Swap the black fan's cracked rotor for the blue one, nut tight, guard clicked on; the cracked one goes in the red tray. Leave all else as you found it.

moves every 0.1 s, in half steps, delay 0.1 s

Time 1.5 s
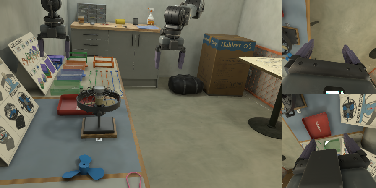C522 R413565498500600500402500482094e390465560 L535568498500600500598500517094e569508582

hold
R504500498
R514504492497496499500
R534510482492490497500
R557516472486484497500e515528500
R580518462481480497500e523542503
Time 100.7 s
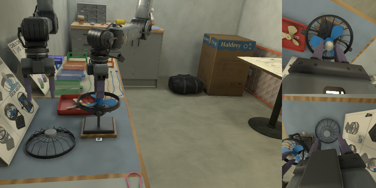C522 R426582425509598480408500461058e396533523 L467590460500600500535500406036e502534543

L500500500500390500500
L500500500500390500500
L500500500500392500500
L500500500500392500500
L500500500500390500500
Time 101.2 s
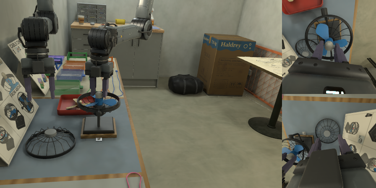C522 R426582425509598480408500461058e396533523 L467590460500600500600500494036e502534543

L500498500500390500500
L500498500500392500500
L500500500502392499500
L500502500502390499500e486492471
L499500498500390500500
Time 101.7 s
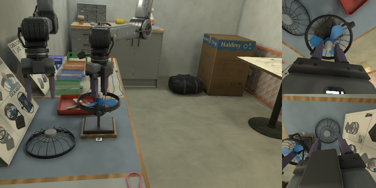C522 R426582425509598480408500461058e396533523 L467590460500600500564500577036e501533539

L500498500500392500500
L500498500502392499500e493494486
L500500500502392499500e497496495
L500500500499390498500e498498496
L500500500499390498500e500500500
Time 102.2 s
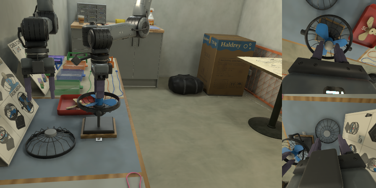C522 R426582425509598480408500461058e396533523 L467590460499600500465499594036e498531534

L500500500500398500500e503502501
L500500500500436500500
L500500500
L500500500500498500500
hold
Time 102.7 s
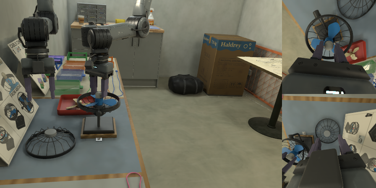C522 R426582425509598480408500461058e396533523 L466590460500600500408500540036e498531533

hold
hold
L500500500500500500463
hold
hold
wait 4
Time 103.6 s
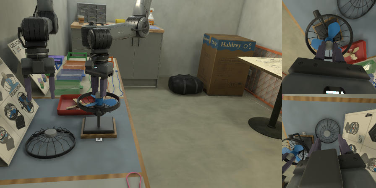C522 R426582425509598480408500461058e396533523 L467590460500600500408500540026e498531534

hold
L500500500500526500500
L500500500500568500500
L500500500500598500500
L500500500500608500500
L500500500500608500500
